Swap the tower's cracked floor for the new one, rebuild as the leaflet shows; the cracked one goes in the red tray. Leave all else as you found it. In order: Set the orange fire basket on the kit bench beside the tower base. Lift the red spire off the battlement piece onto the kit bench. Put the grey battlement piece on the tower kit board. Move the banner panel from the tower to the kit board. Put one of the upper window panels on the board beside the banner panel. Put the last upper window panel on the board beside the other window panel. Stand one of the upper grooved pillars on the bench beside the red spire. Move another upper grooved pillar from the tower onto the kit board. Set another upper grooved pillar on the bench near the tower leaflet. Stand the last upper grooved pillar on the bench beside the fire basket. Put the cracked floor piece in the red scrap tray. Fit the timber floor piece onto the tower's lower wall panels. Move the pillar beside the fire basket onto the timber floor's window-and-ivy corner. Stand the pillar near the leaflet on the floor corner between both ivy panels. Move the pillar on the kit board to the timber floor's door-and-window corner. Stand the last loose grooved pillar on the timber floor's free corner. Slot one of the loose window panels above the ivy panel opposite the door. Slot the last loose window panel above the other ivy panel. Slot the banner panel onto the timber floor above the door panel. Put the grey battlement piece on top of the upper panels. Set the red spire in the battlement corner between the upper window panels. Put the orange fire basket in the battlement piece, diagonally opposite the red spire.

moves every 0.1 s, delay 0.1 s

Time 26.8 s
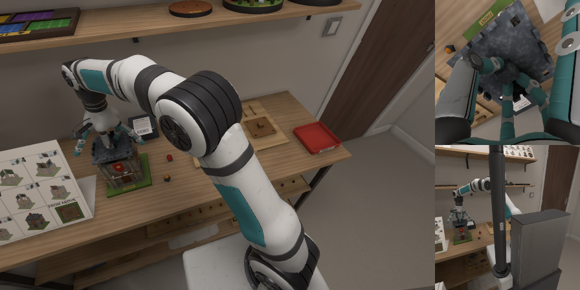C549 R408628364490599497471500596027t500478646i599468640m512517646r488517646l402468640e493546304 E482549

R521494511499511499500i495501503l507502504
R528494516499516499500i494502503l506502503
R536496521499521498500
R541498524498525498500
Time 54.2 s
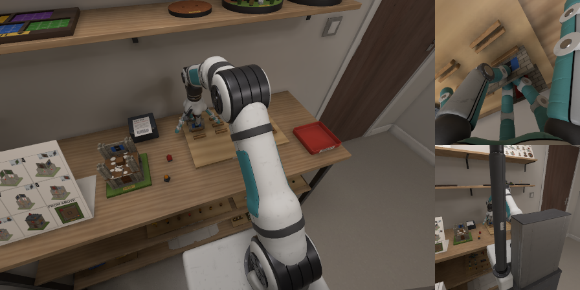C549 R474661424497600507468493595003t500493646i600467640m506509648r493509648l400468640e510558332 E482549

Rt500502499m499498499r501499499
Rt500499500m501500500r500501500
Rm501500500
Rt500499500m500500499r499500500
R501499499m500501499r499501499
Rt500496499m502503499r498503499
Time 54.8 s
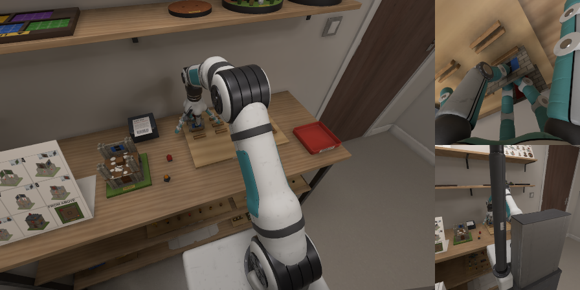C550 R474662424497600507468493595007t500491646i600467640m507510648r492510649l400468640e510558332 E482549

R501497499t500491500i505498496m504506499r497505499l495498496
R501492500t500491500i507498495m504505499r497504499l493498495
R501486500t500494501i507498495m502503500r498503499l493498495
R502485499i507498494r500501499l493498494
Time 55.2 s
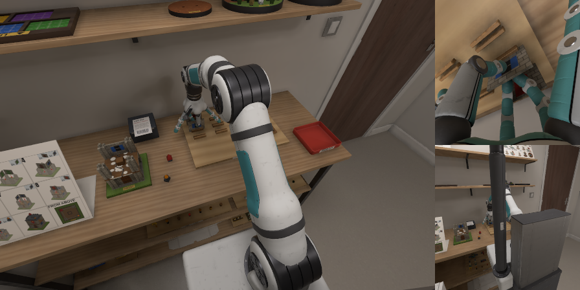C550 R474659424497600507468493595020t500483646i605466636m510515646r489514647l395466636e510557331 E482549

R502488499i506498495m500499500l494498495
R501490499i504499497m500499500l496499497
R499491498
R497492497i504499496l496499496
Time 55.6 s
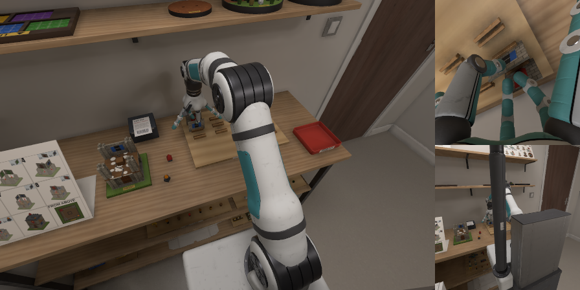C550 R473654423497600507468493595020t500482647i610464632m510514647r490514646l390465632e511556330 E482549

R495492495500500501500l497499497
R491491492499500502500
R486489488499500502500
R478485482499500503500
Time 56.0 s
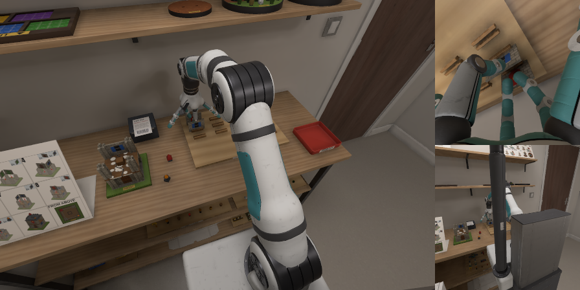C550 R469651420495600506469493595020t500482647i613464629m510514647r490514646l388464629e510554328 E482549

R470481476499500504500
R462478471499500505500
R456476467499500506500
R453475464498500506500
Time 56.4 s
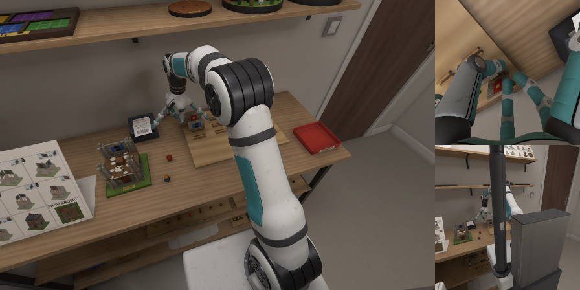C549 R453642409488599505469492595020t500482647i613463629m510514647r490514646l387464629e507549320 E482549

R452475463498500506500
R451477464498499506500
R452479464498499507500
R454483465498500507500
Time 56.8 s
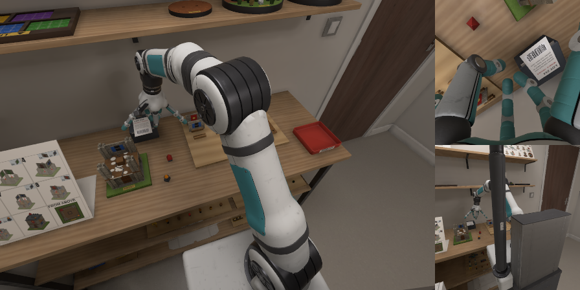C549 R428632391479598502470492595020t500482647i613463629m510514647r490514646l387464629e503546313 E482549

R456487466498500506500
R458494469498500506500
R462501472499500506500
R467508475499500505500
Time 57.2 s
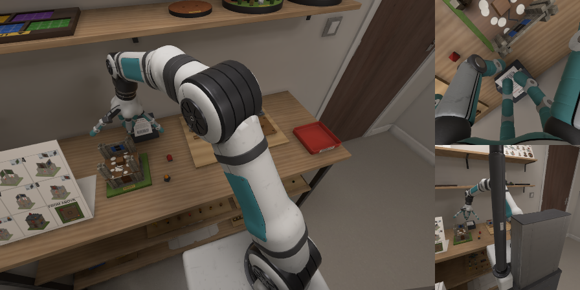C549 R412630380472596500470491595020t500482647i613463629m510514647r490514646l387464629e499545308 E482549

R472512479499499504500
R481515486499499503500
R491515492
R498509496
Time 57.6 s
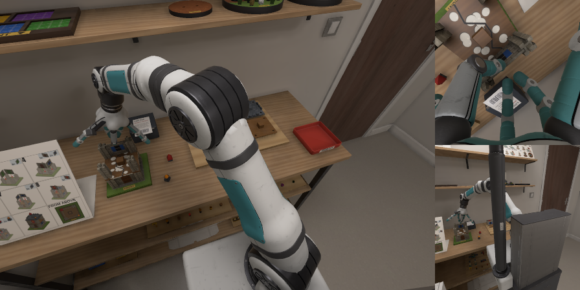C549 R403637374468595499470491595020t500482647i613463629m510514647r490514646l387464629e495547308 E482549

R500502498
hold
hold
R502506500500500501500
R502513500t500502500m499498500r501499500
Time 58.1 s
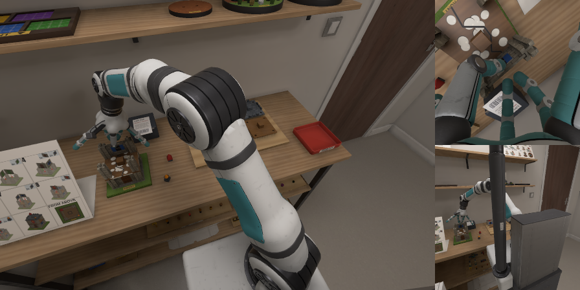C549 R402638373468595499470491595020t500482647i613463629m510514647r490514646l387464629e494547308 E482549

R502513500t500505500m497496500r502496500
R501508500t500505500m497496500
R501504500t500505500m497496500r503496500
Rt500505500m496495500r503496500
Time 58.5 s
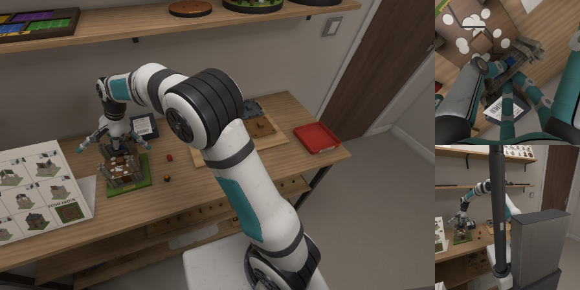C549 R402643374467595499470491595012t500486647i613463629m508511647r491512647l387464629e493549309 E482549

Rt500505500m496495500r503496500
R502498499t500506500m496495501r503496500
Rt500501499m496495501r504495500
Rt500500499m498498498r505494501
